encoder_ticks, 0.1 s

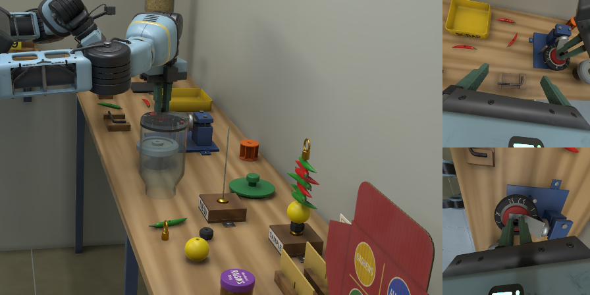R joints 126 4 -83 65 -90 97 -47, 587 6 99, 0 2 -100, 95 31 1, 12. L joints 112 45 -62 135 -120 100 71, 493 165 156, 63 -9 -77, -14 -99 0, 110. Torso joints 328. Base. Camera 188 -1761 643, 29 90 -33, 96 -28 8
3478,2097,1107,2783,1025,3156,1509,12,3321,2563,1344,3579,682,3184,2853,110,328,0,0,2048

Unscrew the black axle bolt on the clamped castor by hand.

3476,2102,1110,2786,1026,3155,1207,9,3321,2563,1344,3579,681,3184,2853,110,328,0,0,2048
